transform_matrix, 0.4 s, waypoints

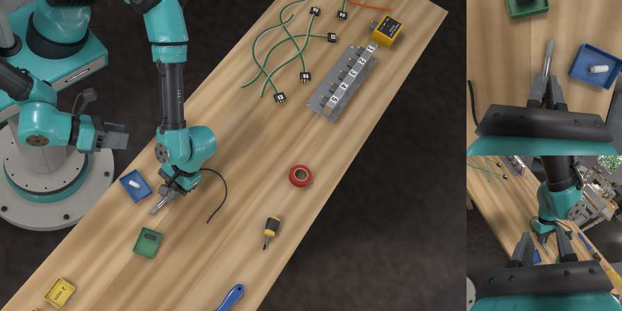R 542 19 215, 54 79 -30, 75 -29 59, 40. L 667 83 21, 7 -42 -90, -99 -16 0, 11. Camera 1124 -345 1451, -27 39 -88, 64 76 14
right matrix: -0.377 0.755 0.537 0.542 0.543 -0.289 0.788 0.019 0.750 0.589 -0.301 0.215; gripper: 0.040
left matrix: 0.146 -0.987 0.072 0.667 -0.890 -0.163 -0.425 0.083 0.431 -0.002 -0.902 0.021; gripper: 0.011

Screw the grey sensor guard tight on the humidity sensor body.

right matrix: -0.377 0.755 0.537 0.542 0.543 -0.289 0.789 0.019 0.750 0.589 -0.300 0.215
left matrix: 0.147 -0.986 0.073 0.667 -0.892 -0.164 -0.421 0.083 0.427 -0.003 -0.904 0.019; gripper: 0.024
